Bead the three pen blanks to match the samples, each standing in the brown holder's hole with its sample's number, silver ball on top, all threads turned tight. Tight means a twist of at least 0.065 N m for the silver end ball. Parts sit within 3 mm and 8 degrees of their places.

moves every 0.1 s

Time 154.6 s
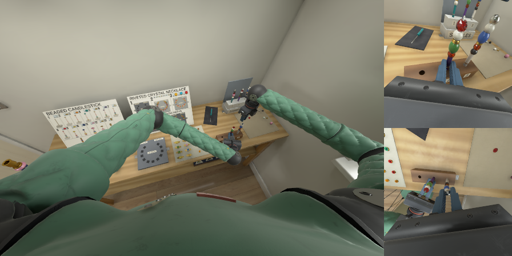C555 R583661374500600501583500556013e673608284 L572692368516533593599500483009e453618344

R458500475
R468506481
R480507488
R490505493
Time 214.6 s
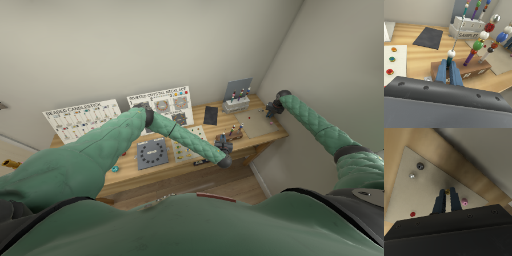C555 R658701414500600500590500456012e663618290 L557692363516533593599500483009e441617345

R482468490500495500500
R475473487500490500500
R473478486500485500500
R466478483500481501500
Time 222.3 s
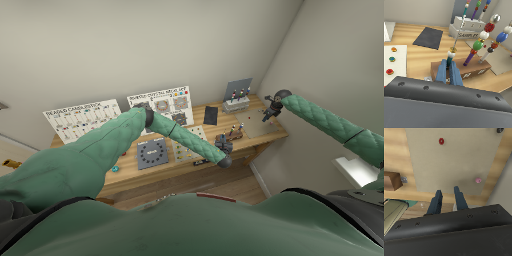C555 R639684392499600500583501556029e680602274 L557692363516533593599500483009e441617345

R548523516
R545523515
R539520514
R527518509
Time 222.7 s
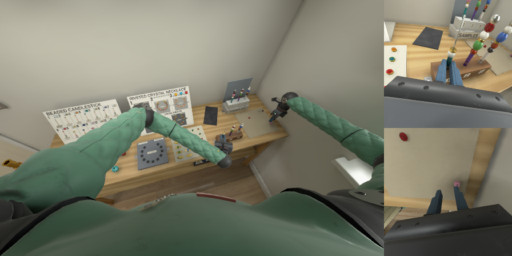C555 R657694398499600500583501556029e677604277 L557692363516533593599500483009e441617345

R516514505
R505508502
hold
hold
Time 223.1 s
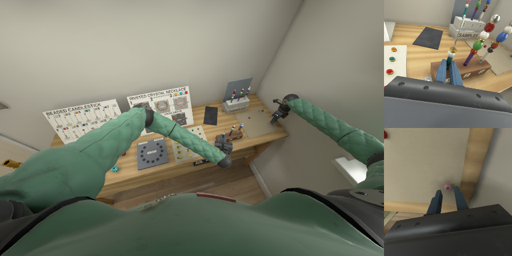C555 R662699400499600500583500556029e676606278 L557692363516533593599500483009e441617345

hold
hold
R499505499
R499513499
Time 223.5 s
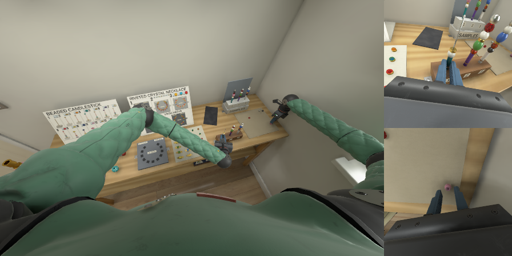C555 R662700400500600500583500556029e676607279 L557692363516533593599500483009e441617345

R499517499
R500515499
R499512499
R499507499
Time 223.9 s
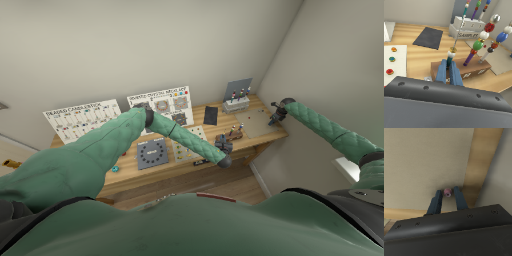C555 R662707400500600500583500556029e673610279 L557692363516533593599500483009e441617345

R499502499
hold
hold
R499498499500500500485
hold
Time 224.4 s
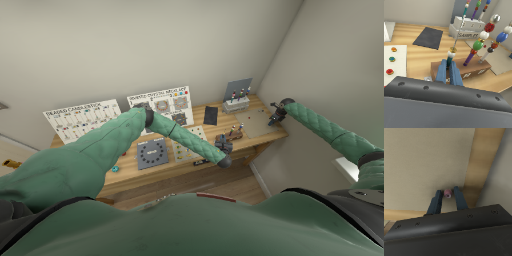C555 R662708400500600500583500556029e673611280 L557692363516533593599500483009e441617345

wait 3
R499497499500500500496
hold
hold
R500498499
R499492499
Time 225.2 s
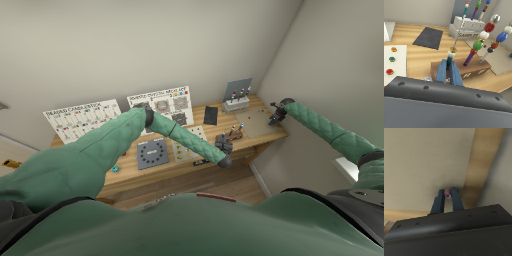C555 R662707400499600500583500556017e673611280 L557692363516533593599500483009e441617345

R498480498
R492469496
R481464492
R467465488
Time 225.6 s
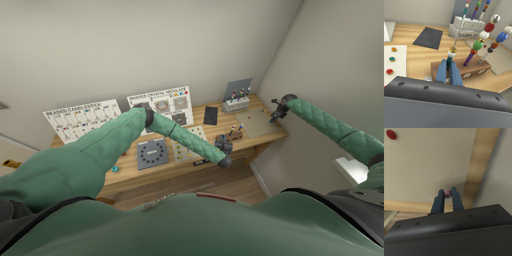C555 R657696398500600500583500556017e676606277 L557692363516533593599500483009e441617345

R457469484
R450472482
R449473482e501497502
R449473482
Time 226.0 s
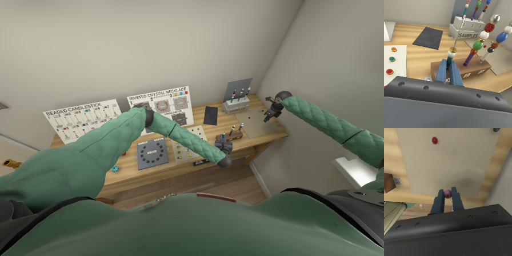C555 R637685391500600500583500556017e679602275 L557692364516533593599500483009e441617345

R448472482
R447472481
R448472481
R448472481
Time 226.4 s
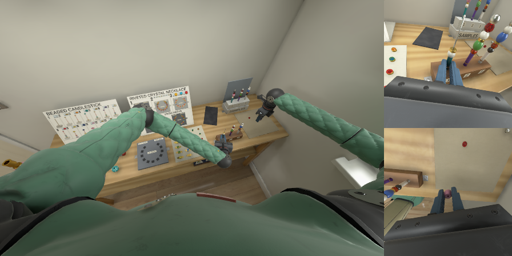C555 R617674384500600501583500556017e680602275 L558692364516533593599500483009e441617345

R449473482
R447473482
R447474482
R447478481
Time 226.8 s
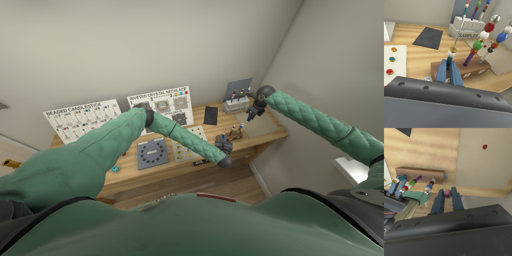C555 R596664377500600500583500556017e677605279 L558692364516533593599500483009e442617345

R445483480
R445491480
R442496479
R445500480
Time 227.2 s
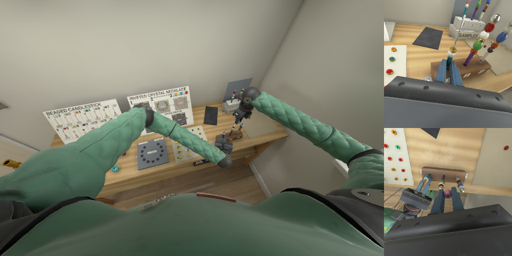C555 R574661369500600500583500556017e669614285 L558692364516533593599500483009e442617345

R448502481
R456504484
R469507488
R483507493
